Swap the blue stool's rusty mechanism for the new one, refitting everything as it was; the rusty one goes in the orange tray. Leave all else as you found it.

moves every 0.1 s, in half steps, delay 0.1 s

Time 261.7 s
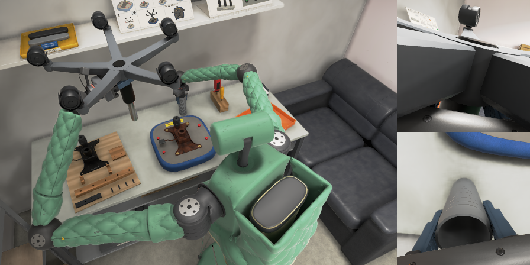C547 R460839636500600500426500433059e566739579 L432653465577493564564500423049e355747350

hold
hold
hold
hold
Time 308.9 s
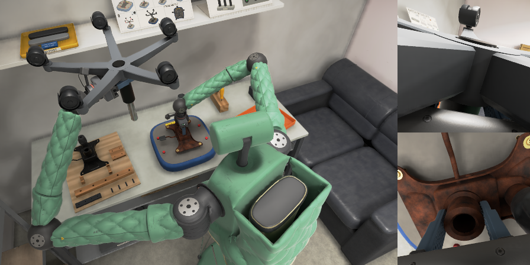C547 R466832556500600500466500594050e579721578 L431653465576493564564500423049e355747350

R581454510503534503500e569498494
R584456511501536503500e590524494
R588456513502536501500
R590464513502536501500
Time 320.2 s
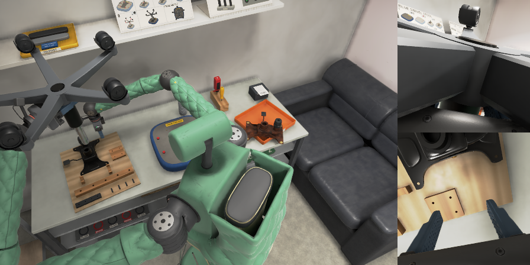C547 R331828546500600500459500591068e454735563 L384654433556493583583500444049e343746301

B516513526
B513510521
B509506514
B504503506
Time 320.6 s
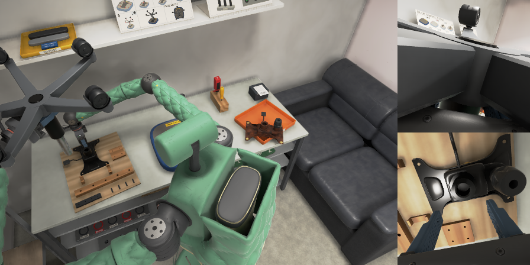C547 R312828531500600500453500588068e431735557 L373654422550493587587500450049e341746287

hold
hold
hold
hold
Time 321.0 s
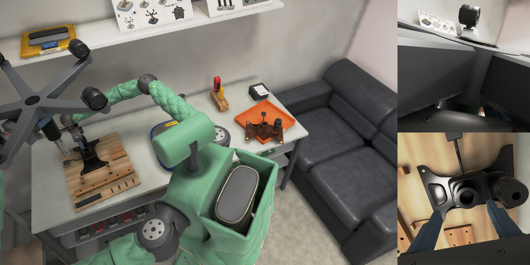C547 R308828528500600500451500587068e428735556 L371653420548493587587500452049e341746285

hold
hold
hold
hold
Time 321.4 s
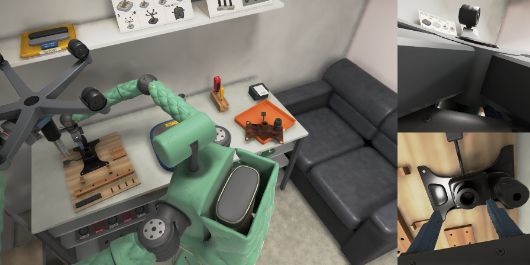C547 R307828527500600500451500587068e428735555 L370654419548493587588500452049e341747284

hold
R508496506 L508488503
R510496510500502500500
R509496512
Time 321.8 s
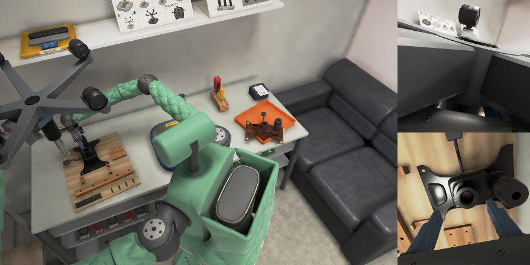C547 R308828528500600500451500587068e428735556 L371654420548493587587500452049e341746285

R507496511500502500500
hold
R506496502
hold
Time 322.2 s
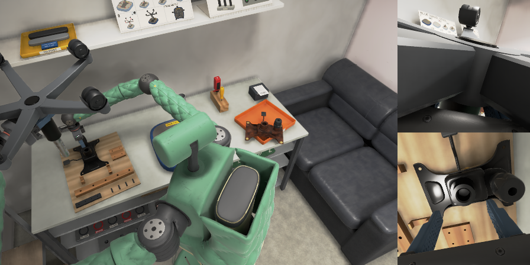C547 R309828530500600500452500588068e429735556 L371654420548493587588500452049e341747285

hold
hold
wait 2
R504496498
hold
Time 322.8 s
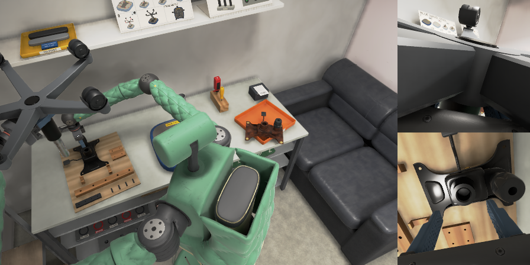C547 R309828530500600500452500588068e429735557 L371654420548493587588500452049e341747285

hold
hold
R503512502
R503532502
R504554501
